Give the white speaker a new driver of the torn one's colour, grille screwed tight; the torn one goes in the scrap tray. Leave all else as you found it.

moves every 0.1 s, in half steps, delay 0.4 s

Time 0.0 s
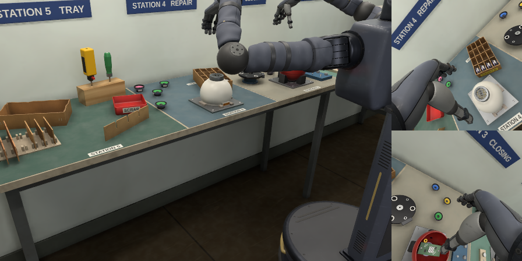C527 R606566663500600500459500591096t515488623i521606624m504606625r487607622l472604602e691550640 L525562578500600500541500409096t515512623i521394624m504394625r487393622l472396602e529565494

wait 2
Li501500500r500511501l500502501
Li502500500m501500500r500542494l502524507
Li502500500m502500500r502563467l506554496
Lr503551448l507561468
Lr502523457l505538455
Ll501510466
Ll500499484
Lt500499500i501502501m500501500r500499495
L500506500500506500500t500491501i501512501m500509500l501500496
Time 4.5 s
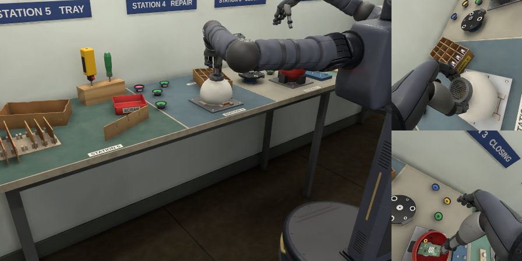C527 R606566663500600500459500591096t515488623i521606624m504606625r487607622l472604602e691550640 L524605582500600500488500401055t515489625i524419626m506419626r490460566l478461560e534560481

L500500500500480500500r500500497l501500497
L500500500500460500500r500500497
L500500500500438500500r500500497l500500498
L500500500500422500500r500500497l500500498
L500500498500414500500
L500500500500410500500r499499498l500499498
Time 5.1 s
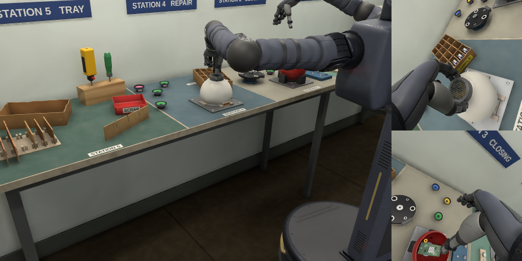C527 R606566663500600500459500591096t515488623i521606624m504606625r487607622l472604602e691550640 L524605582500600500498500400052t515487624i524420625m506420625r491460561l479461555e535560480

L500500500500402500500
L500500500500394500500
L500500500500408500500r500499499l500499499e471570588
L502498500500438500500
L502498500498460500500
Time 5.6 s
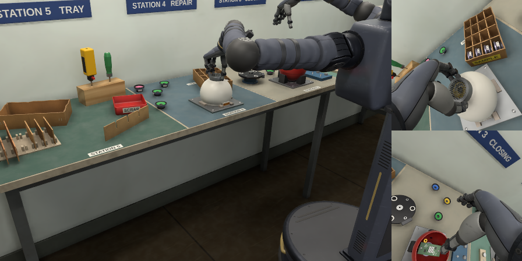C527 R606566663500600500459500591096t515488623i521606624m504606625r487607622l472604602e691550640 L524605582500600500567500426052t515487624i524420625m506420625r490460558l479460552e534560481

L502500498498468500500t503478496r500498499l500499499
L502500498498470500500
L502498500498470500500e495512536
L502498500500470500500e496488532
L504500500500470500500e494460526
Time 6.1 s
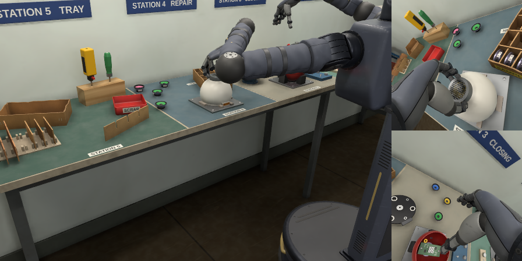C527 R606566663500600500459500591096t515488623i521606624m504606625r487607622l472604602e691550640 L524605582500600500598500481052t514487624i524420625m506420625r490459556l478459551e528574499

L504500500500470500500e492446519
Re500500500 L502500500500470500500e496444520
Re502498500 L502500500500470498500e498448520
Re504498500 L502500500500470498500e500452522
L502500500500470500500e502458526
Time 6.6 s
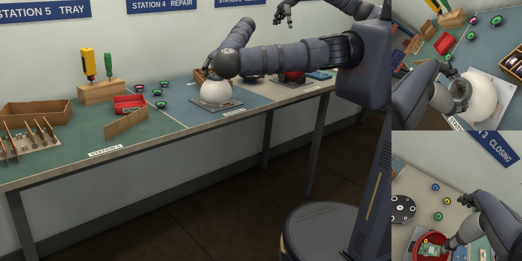C527 R606566663500600500459500591096t515488623i521606624m504606625r487607622l472604602e691550640 L524605582500600500600500509052t515487624i524420625m506420625r490457556l478458551e527573507

L502500500500470500500e502460522
L502500500500466500500e504460526
L502500502500440498500e510440547
L502500500498412498500e515432561
L502498500498408500500e518444560
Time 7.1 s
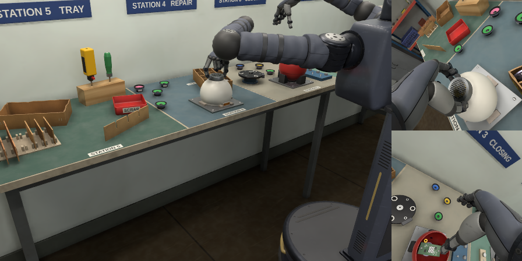C527 R606566663500600500459500591096t515488623i521606624m504606625r487607622l472604602e691550640 L524605582500600500593500537052t515487624i524420625m506420625r490457556l478458551e526559513

L502498502500420500500t501482498i499510499m500510498e515464545
L502498500500448500500t500493500i499504500m500504500
L502498500500474500500t500501500i500499500m500499500
Lt500502500i500498500m500498500
Lt500503500i500497500m500497500
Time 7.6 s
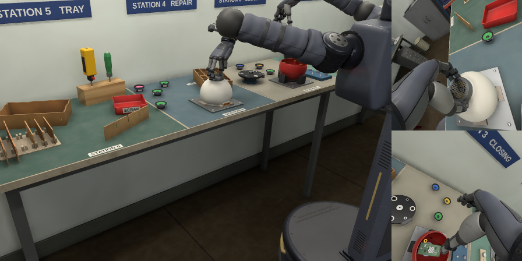C527 R606566663500600500459500591096t515488623i521606624m504606625r487607622l472604602e691550640 L524605582500600500551500586052t516487624i524420625m506420625r490457556l478458551e529545525

L502500500500500500500t500504500i500496500m500496500
Lt500504500i500495500m500496500r500501502l500501501
Li500497500r500502506l501502505
L500500500500502500500t499501500r500501505l500502504
L500500500500518500500r500501503l501501506
